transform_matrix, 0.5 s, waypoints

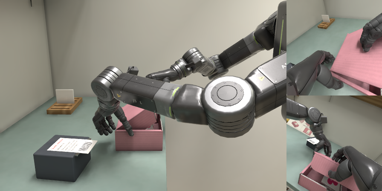R 491 -25 937, 31 34 -89, 91 16 38, 37, tips 14 20 124, 21 72 125, 4 73 125, -13 73 122, -27 75 109. L 577 56 864, -36 -25 -90, -77 62 14, 80, tips 15 1 124, 21 -94 125, 4 -94 125, -12 -95 121, -27 -95 107. Base. Camera 405 804 1200, 12 -95 -28, -99 -13 -1
right matrix: -0.272 0.912 0.309 0.491 0.926 0.159 0.343 -0.025 0.264 0.379 -0.887 0.937; gripper: 0.037; thumb: 0.014 0.020 0.124; index: 0.021 0.072 0.125; middle: 0.004 0.073 0.125; ring: -0.013 0.073 0.122; little: -0.027 0.075 0.109
left matrix: -0.520 -0.773 -0.363 0.577 -0.745 0.618 -0.250 0.056 0.418 0.141 -0.898 0.864; gripper: 0.080; thumb: 0.015 0.001 0.124; index: 0.021 -0.094 0.125; middle: 0.004 -0.094 0.125; ring: -0.012 -0.095 0.121; little: -0.027 -0.095 0.107
base: 0.000 0.000 0.000

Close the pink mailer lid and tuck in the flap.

right matrix: -0.273 0.858 0.434 0.470 0.938 0.138 0.316 -0.027 0.211 0.494 -0.843 0.905; gripper: 0.033; thumb: 0.014 0.024 0.125; index: 0.021 0.073 0.126; middle: 0.003 0.072 0.125
left matrix: -0.520 -0.773 -0.363 0.577 -0.745 0.618 -0.250 0.057 0.418 0.141 -0.898 0.864; index: 0.021 -0.095 0.125; middle: 0.004 -0.093 0.125; little: -0.028 -0.096 0.107
